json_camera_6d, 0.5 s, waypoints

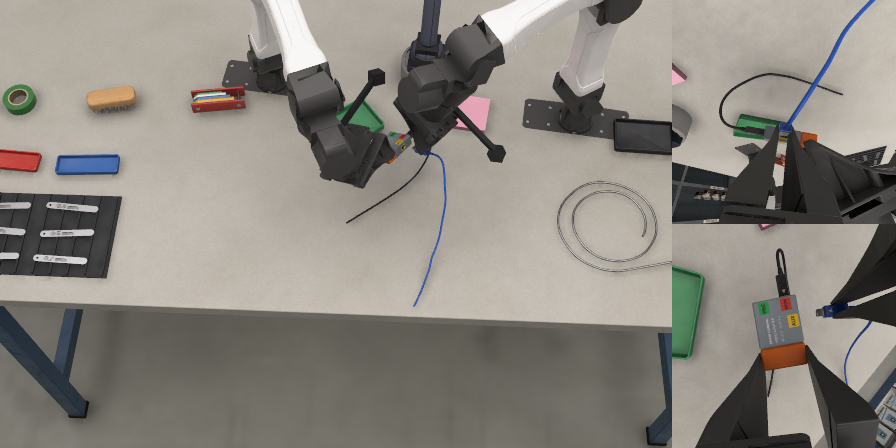R 78 -129 1658, 51 40 76, 76 21 -62, 44. L 154 -133 1642, -38 33 86, -64 58 -50, 11. Camera 1513, -4 -48 -88
{"right": {"position": [0.078, -0.129, 1.658], "rotation": [0.408, -0.893, 0.191, 0.758, 0.214, -0.617], "gripper": 0.044}, "left": {"position": [0.154, -0.133, 1.642], "rotation": [0.666, 0.746, 0.014, -0.640, 0.582, -0.502], "gripper": 0.011}}

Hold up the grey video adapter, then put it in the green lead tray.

{"right": {"position": [0.084, -0.129, 1.654], "rotation": [0.413, -0.893, 0.176, 0.740, 0.217, -0.636], "gripper": 0.035}, "left": {"position": [0.151, -0.133, 1.645], "rotation": [0.666, 0.746, 0.014, -0.640, 0.582, -0.502], "gripper": 0.001}}
